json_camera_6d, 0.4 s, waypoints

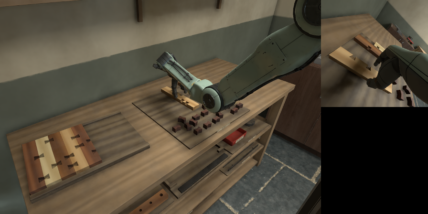R 116 -80 1174, 4 83 56, 78 -38 50, 34, tips 19 20 149, 19 93 150, 7 52 89, -13 48 80. Base. Camera 649, 0 -83 -56
{"arm": {"position": [0.116, -0.080, 1.174], "rotation": [-0.630, -0.412, 0.658, 0.775, -0.380, 0.505], "gripper": 0.034, "thumb": [0.019, 0.020, 0.149], "index": [0.019, 0.093, 0.150], "middle": [0.007, 0.052, 0.089], "ring": [-0.013, 0.048, 0.080]}, "base": [0.000, 0.000, 0.000]}

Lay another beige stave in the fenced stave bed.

{"arm": {"position": [0.118, -0.059, 1.189], "rotation": [-0.636, -0.412, 0.653, 0.771, -0.383, 0.509], "gripper": 0.034, "thumb": [0.019, 0.019, 0.149], "index": [0.019, 0.093, 0.150], "middle": [0.007, 0.053, 0.089], "ring": [-0.013, 0.048, 0.080]}, "base": [0.000, 0.000, 0.000]}
